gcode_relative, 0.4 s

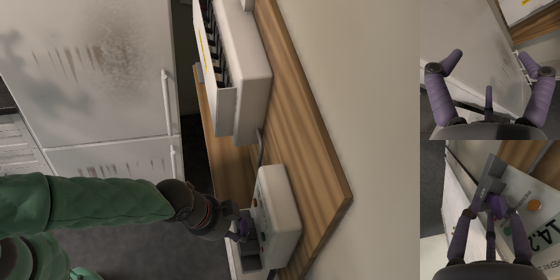R 396 -539 180, 42 -32 -85, 89 30 33, 40. L 334 339 382, 90 -42 -7, -43 -90 -11, 102. Camera 59 -712 1032, 48 35 -81, 60 -80 1

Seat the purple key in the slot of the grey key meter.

T1 G91 G1 X-0.7 Y1.3 Z-6.1 A0.0 B0.0 C0.0 S1.2
T2 G91 G1 X-0.3 Y0.8 Z-0.1
